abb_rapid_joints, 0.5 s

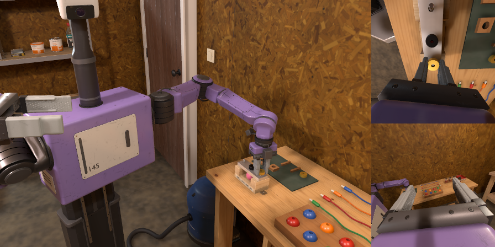R joints 149 98 80 130 126 54 -31, 368 -203 571, 52 85 -7, 86 -52 4, 94. L joints 89 109 80 115 57 94 129, 335 524 92, 1 1 -100, 49 87 1, 27. Torso joints 814. Base. Camera 841 -365 757, -66 63 -42, 70 72 -2
T_ROB_R: MoveAbsJ [148.7,97.8,80.5,130.4,126.3,53.5,-31.2], vmax, fine, tool0;
T_ROB_R: g_MoveTo 94.0;
T_ROB_L: MoveAbsJ [88.7,108.8,79.5,114.8,56.7,94.3,128.6], vmax, fine, tool0;
T_ROB_L: g_MoveTo 27.2;
Set_torso [814.4];
Set_base [0.0,0.0,0.0];

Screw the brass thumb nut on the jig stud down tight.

T_ROB_R: MoveAbsJ [147.7,97.8,81.5,130.3,126.5,53.6,-31.4], vmax, fine, tool0;
T_ROB_L: MoveAbsJ [81.3,108.1,85.4,114.6,59.4,92.1,56.4], vmax, fine, tool0;
T_ROB_L: g_MoveTo 0.2;
